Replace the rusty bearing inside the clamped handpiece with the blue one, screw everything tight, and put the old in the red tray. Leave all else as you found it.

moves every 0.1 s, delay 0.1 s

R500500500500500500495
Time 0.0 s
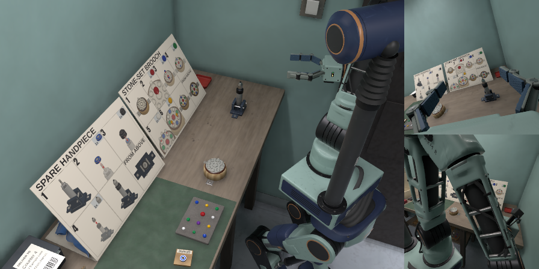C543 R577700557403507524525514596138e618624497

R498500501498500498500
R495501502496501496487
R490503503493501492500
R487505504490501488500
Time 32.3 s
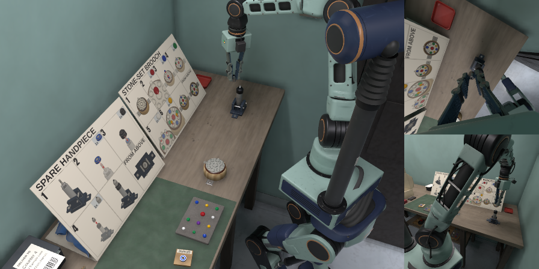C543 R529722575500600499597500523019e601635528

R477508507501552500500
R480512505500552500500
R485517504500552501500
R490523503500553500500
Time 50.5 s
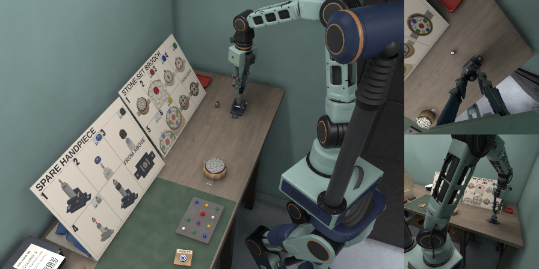C543 R537735572500600500576500565027e598631520

hold
hold
R500499500500500500511
hold
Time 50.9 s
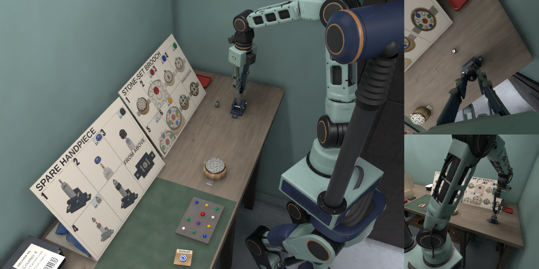C543 R537735572500600500573500568028e598631520

R500500500
hold
R500501500500503500500
R500500500500514500500
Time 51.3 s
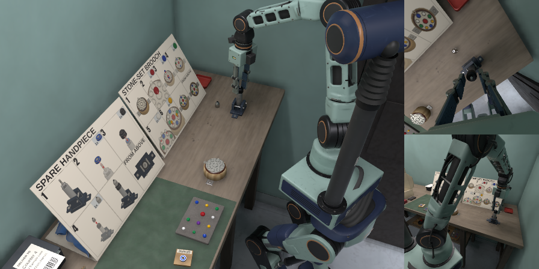C543 R537734573500600500573500568039e598631520

R500500500500527500500
R500500500500540500500
R501500500500551500500
R500500500500555500500
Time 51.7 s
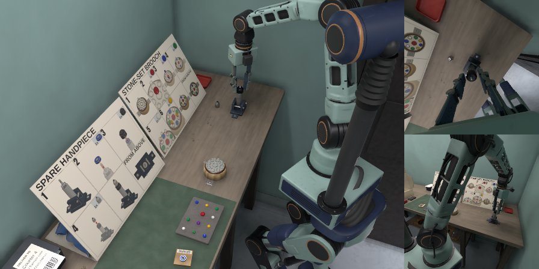C543 R537735573500600500596500527039e597630519

R500500500499555500500
R500500500499555500500
R500500500500555500500
R500500499500556500500
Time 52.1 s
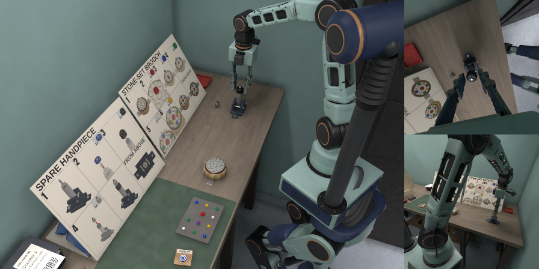C543 R537735573500600500585500447039e594630516

R500500500500555500500
R500500500500555500500
R500500500500555500500
R500500500499556500500
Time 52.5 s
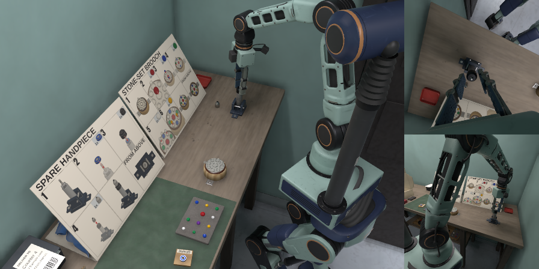C543 R537735572500600500518500402039e592629514

R500500500499556500500
R500500500500556500500
R500500500500555500500
R500500500500555500500
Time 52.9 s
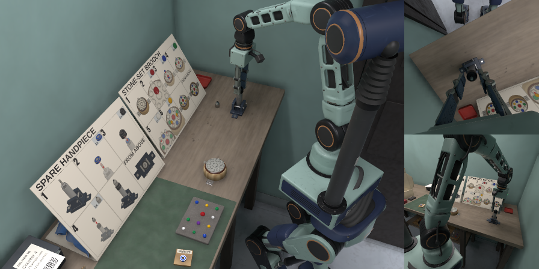C543 R537735572500600500439500421039e589629512

R500500501500556500500
R500500500500555500500
R500500500500555500500
R500500500499556500500
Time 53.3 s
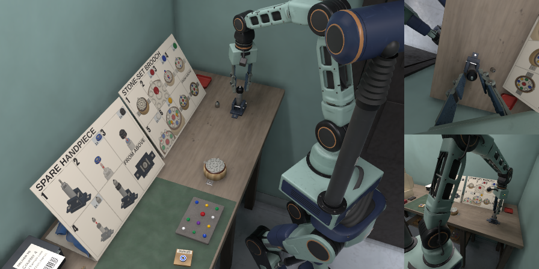C543 R537735572500600500400500492039e587629510

R500500500500556500500
R500500500500556500500
R500499500500555500500
R500500501500555500500
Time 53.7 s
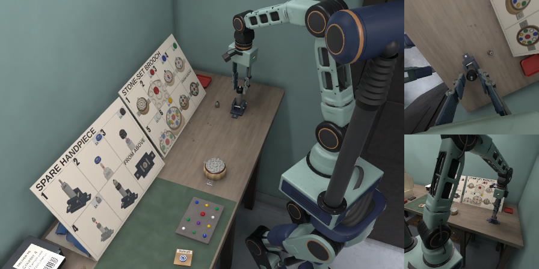C543 R537734572500600500427500568039e585629509

R500500500500556500500
R500500499500556500500e499500498
R500500500500556500500
R500500500500555500500
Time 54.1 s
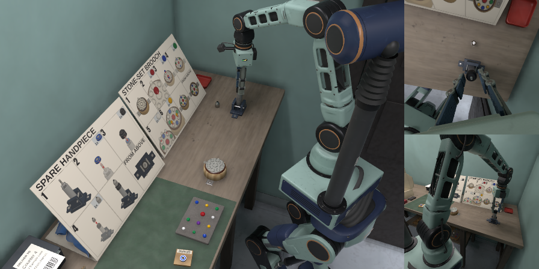C543 R537734572500600500502500600039e584629508

R500500500500553500500
R500500500500544500500
R500500500500532500462
R500500500500516500500
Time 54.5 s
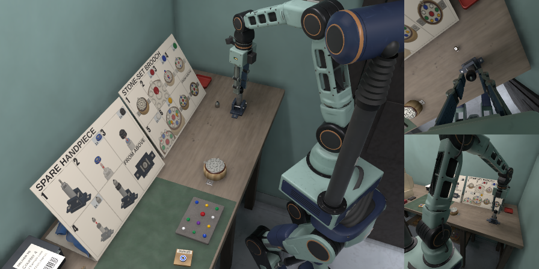C543 R537734573500600500567500574039e582629507

hold
hold
hold
hold
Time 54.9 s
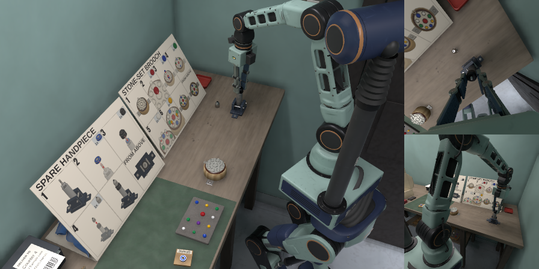C543 R537734572500600500573500568028e582629507

R501500500501498500500
R501500501501487500500
R501500501500474500500
R501500501500461499500
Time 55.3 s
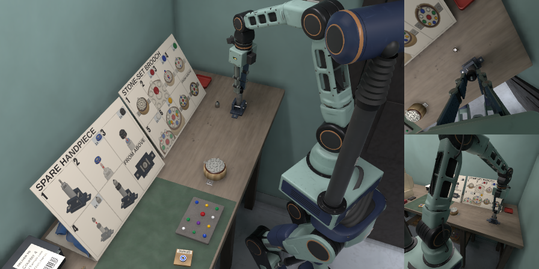C543 R537734572500600500564500577027e582629506

R501500501501451499500
R501500501500446500500
R501500501500446500500
R501500501501446500500
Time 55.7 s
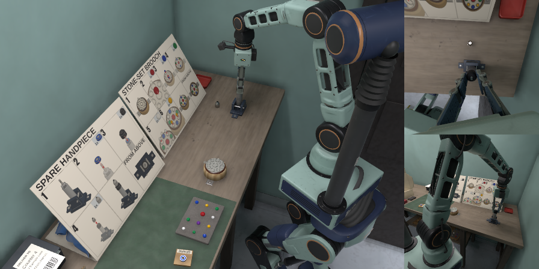C543 R537734572500600500497500600027e584629508

R501500501501446500500
R501500501500446500500
R501500501501447500500
R501500501501446500500
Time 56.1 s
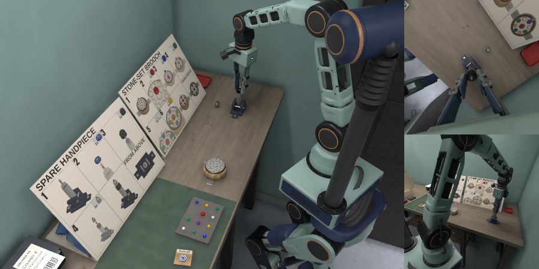C543 R537734572500600499426500568027e585629509

R501500501500446500500
R501500501500446500500
R501500501501447500500
R500500501500447500500
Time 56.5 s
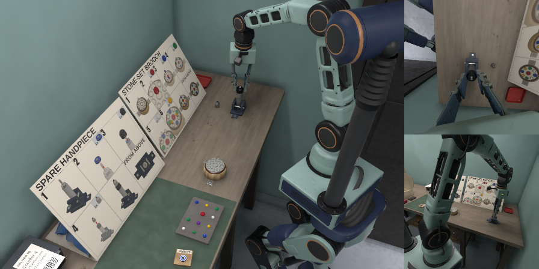C543 R537734572500600500400500494027e587629510

R500500501500446500500
R500500501500446500500
R500500501501446500500
R500500501501446500500
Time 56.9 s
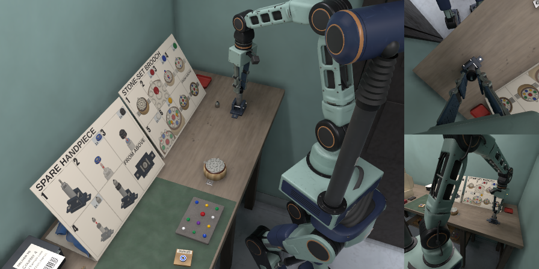C543 R537734572500600500435500424027e589629512

R500500501500446500500
R500500501500446500500
R500500501500446500500
R500500500500447500500
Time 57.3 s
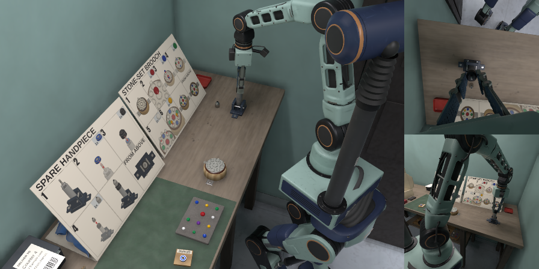C543 R537734572500600500510500400027e590629513

R500500500500447501500
R500499500500446501500
R500499500501447500500e508500506
R500498500501447500500
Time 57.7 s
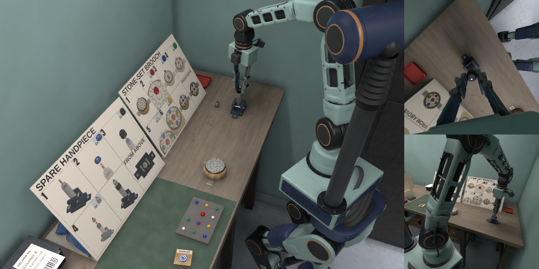C543 R537734572500600500578499438027e592630515

R500498500500447501500
R500498500500447501500
R500497500500447501500
R500497500500447501500
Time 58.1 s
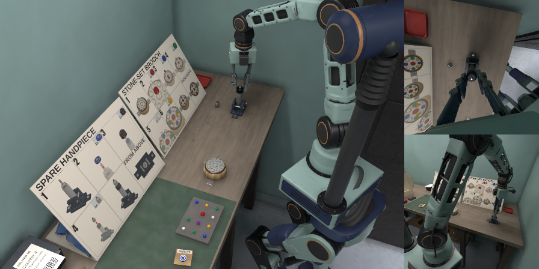C543 R537734572501600500599500513027e596630518

R500496500500450501500
R500497500500463501500e510502507
R501500499500476500500e520508518
R501501499500482500500e527512527
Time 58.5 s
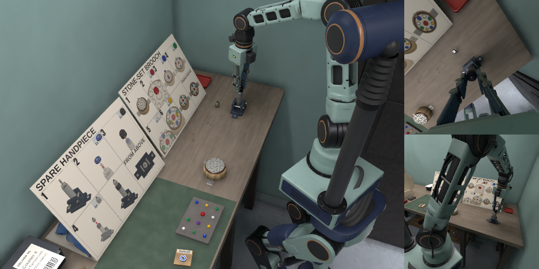C543 R537733572500600500572500569027e599631520

R500499500500489500500
R500499500
R499500500500500500500
hold
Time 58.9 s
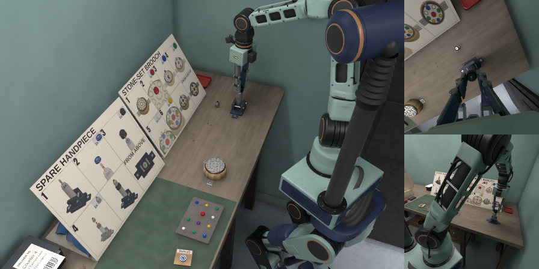C543 R537733572500600500562500579027e606634527

R500499500500502500500e503502503
R500492500500509500500e506502503
R500484500500518500500e504499497
R498476497499530500500
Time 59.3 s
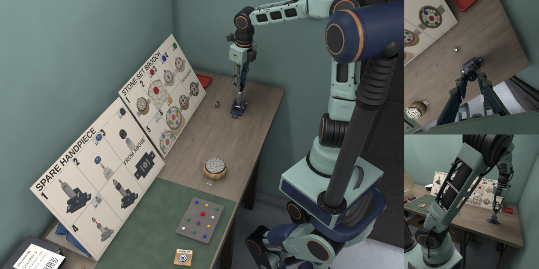C543 R537731573500600500569500572027e607634527

R493473495499540500500
R485481488499546500500
R477493482500549500500
R473500479500551499500
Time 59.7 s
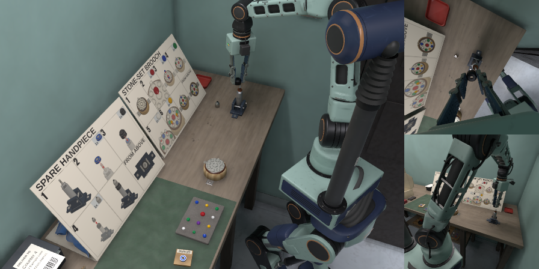C543 R533722569500600500598500519027e604631521

R473502479499551499500
R476506482499551500500
R480512485500551501500
R485519488500551501500
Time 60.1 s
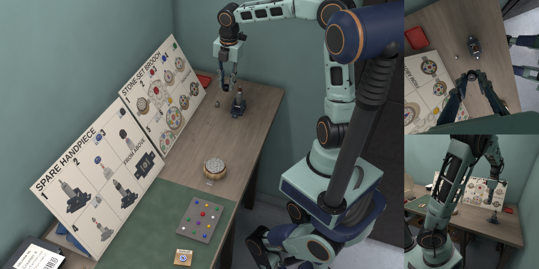C543 R522724561500600500584499446027e595631518

R489524491500551500500
R494531495500551500500
R498536498500550500500
R500539500500551500500
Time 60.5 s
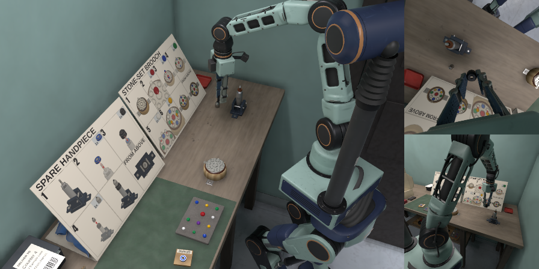C543 R518736557500600500524500403027e589632518

R500539500500550501500
R500535500500544501500
R500529500500537500500
R500521500500526500500
